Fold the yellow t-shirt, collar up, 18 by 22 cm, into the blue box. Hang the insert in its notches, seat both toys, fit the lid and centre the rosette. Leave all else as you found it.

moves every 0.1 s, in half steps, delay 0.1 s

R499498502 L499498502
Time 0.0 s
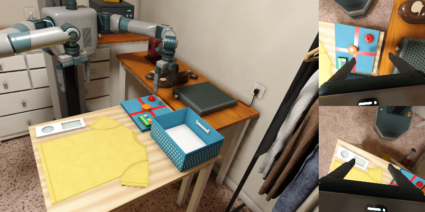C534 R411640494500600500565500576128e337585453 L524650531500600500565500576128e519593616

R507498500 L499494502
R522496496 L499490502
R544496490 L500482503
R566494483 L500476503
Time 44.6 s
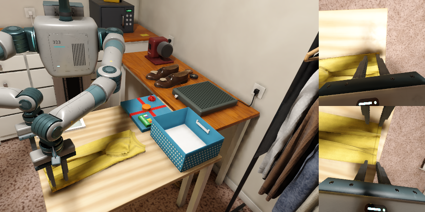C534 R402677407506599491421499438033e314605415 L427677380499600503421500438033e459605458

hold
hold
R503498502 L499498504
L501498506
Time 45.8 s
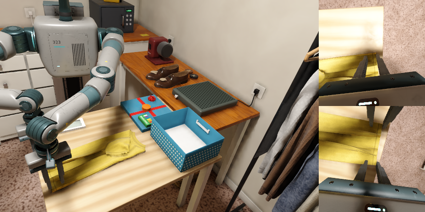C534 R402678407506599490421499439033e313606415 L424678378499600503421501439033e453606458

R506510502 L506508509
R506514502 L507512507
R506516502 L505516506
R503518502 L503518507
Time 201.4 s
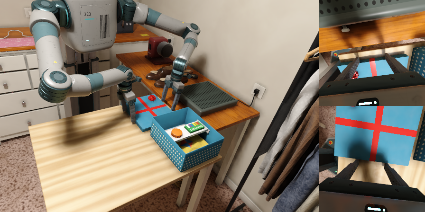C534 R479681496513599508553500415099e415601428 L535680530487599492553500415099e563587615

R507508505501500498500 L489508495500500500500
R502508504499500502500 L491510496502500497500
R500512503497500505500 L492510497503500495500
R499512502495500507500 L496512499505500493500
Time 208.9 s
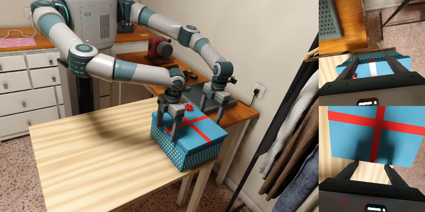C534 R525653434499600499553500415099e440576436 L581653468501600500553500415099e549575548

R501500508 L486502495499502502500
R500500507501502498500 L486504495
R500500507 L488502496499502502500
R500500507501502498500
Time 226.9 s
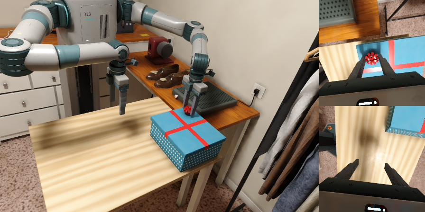C534 R468640457500600500553500415101e395570414 L555650476500600500553500415051e556572561

L489492426
L488498427
L489504429
L490508431
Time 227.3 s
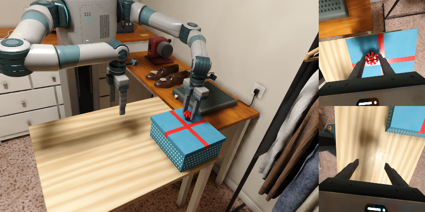C534 R468640457500600500553500415101e395570414 L554649464499600500553501415051e549572549

L492512443
L493512458
L496514478
L499512492
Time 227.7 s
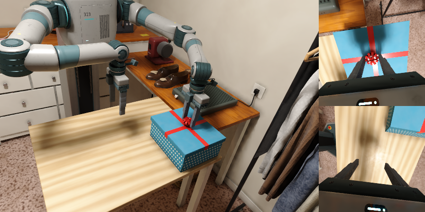C534 R468640457500600500553500415101e395570414 L553651454499600501553501415051e541574537

L500512500
L499510502
L499508502
L499506502
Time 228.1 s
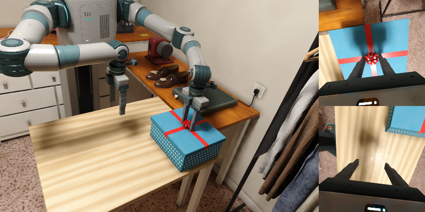C534 R468640457500600500553500415101e395570414 L552653451500600500553500415051e540575536

hold
L499502504
hold
hold
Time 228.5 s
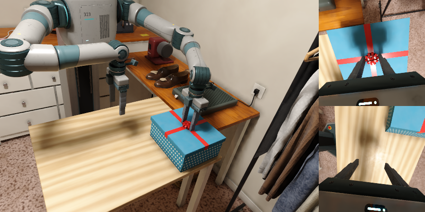C534 R468640457500600500553500415101e395570414 L552654451500600500553500415051e539576535

hold
hold
hold
L499498504500500500490
L499498504500500500490
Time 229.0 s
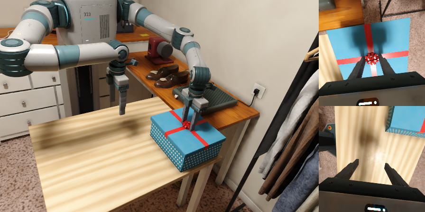C534 R468640457500600500553500415101e395570414 L552655451500600500553500415051e539576535

L499498504500500500490
L500498503498500499511
hold
hold
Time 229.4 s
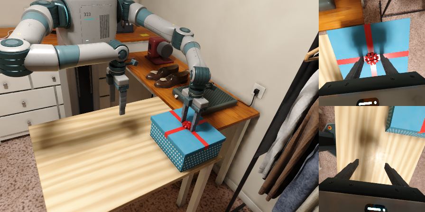C534 R468640457500600500553500415101e395570414 L552655451500600500553500415062e539576536

hold
L498498503500500500506
hold
hold
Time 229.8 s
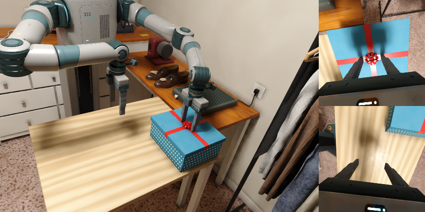C534 R468640457500600500553500415101e395570414 L553655451500600500553499415067e540576536

hold
L499490504
L499482504
L499470504500500500503
L499462504500500500504
L499452504e500474497
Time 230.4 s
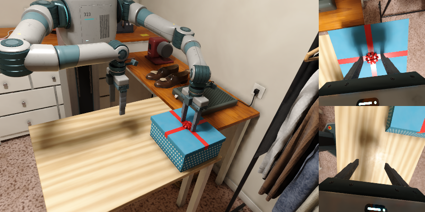C534 R468640457500600500553500415101e395570414 L552653452500600500553500415071e540575536

L497446508500500500506e503470500
L492444519e512468514
L487446535500500500506e525472527
L481446558e542472552
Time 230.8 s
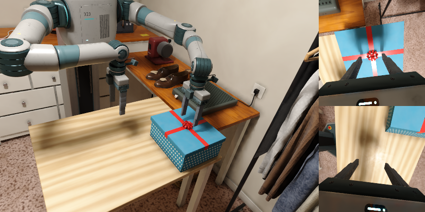C534 R468640457500600500553500415101e395570414 L552644452500600500553500415077e542570538

L470450580499500502507e554472573
L464460595
L461466603500500503503
L461476603
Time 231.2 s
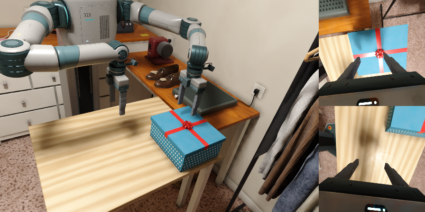C534 R468641457500600500553500415101e395571414 L548637461501600499553499415090e551565550

L461486600503500502503
L461492600
L460494597
L464496592
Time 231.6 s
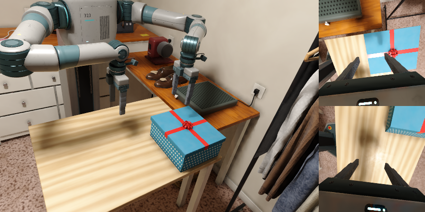C534 R468640457500600500553500415101e395571414 L541633480501600499553499415096e558563564

L469496581502500501503
L475498566e515498545
L480498549e510496531
L486500530
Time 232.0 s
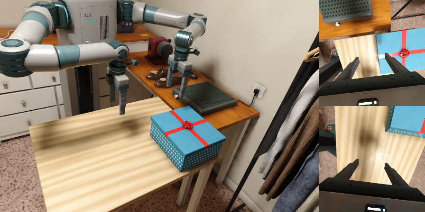C534 R468640457500600500553500415101e395571414 L536633493501600499553499415099e562563576

hold
L497500505
hold
hold
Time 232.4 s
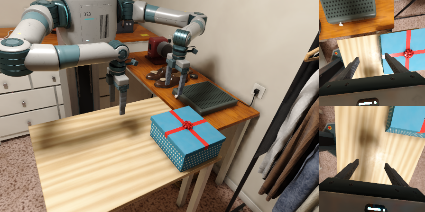C534 R468640457500600500553500415101e395570414 L534633498500600500553499415099e562563578

R499498502
hold
hold
hold
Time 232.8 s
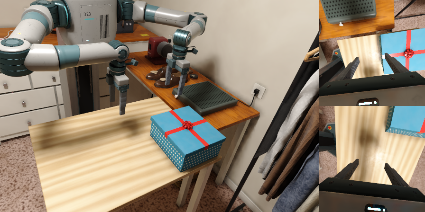C534 R468640457500600500553500415101e395570414 L534633498500600500553500415099e562563578

hold
hold
hold
hold
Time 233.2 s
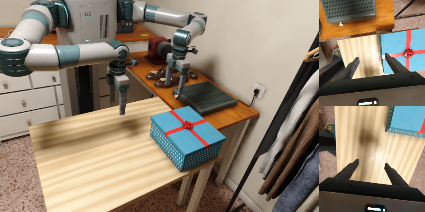C534 R468640457500600500553500415101e395570414 L534633498500600500553500415099e562563578

done
